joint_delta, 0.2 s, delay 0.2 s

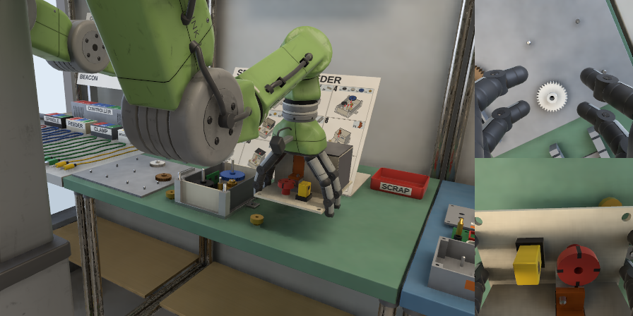R joints 0 -43 55 95 134 128 45, 359 -196 66, 7 0 -100, 1 100 0, 124, tips 18 -71 147, 18 69 147, -18 69 147, -18 -70 147. L joints 5 -8 66 39 115 142 -1, 464 272 76, -24 13 -96, 47 88 0, 46, tips 18 31 146, 18 -31 147, -18 -31 147, -18 31 146. Torso joints 818. Base. Camera -265 -447 335, 82 50 -29, 53 -85 3

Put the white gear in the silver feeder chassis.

R500496499508503495503485t500529505i500457503m500451502r500557501 L497507478507512486514501t500500500i500500500m500500500r500500500 B500500500
